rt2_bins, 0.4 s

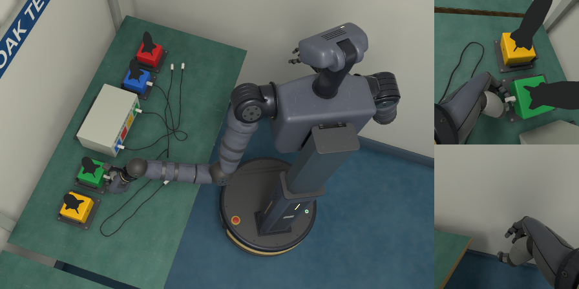R 451 -79 143, 32 56 -76, 87 -50 -1, 23, tips 15 21 125, 15 73 125, 6 44 74, -10 40 66, -21 40 59. L 22 747 48, 62 42 -67, 79 -36 50, 1, tips 16 -35 123, 16 -57 125, 6 -45 62, -10 -43 56, -22 -42 51. Base. Camera -563 477 1635, 39 -10 -91, -14 -99 5

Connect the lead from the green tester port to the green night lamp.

0 128 128 128 128 128 128 194 128 128 128 128 128 128 128 128 128 128 128 128 128 128 128 117 120 137 127 128 120 222 127 139 129 127 116 129 128 128 129 128 129 129 128 128 128 128 128 128
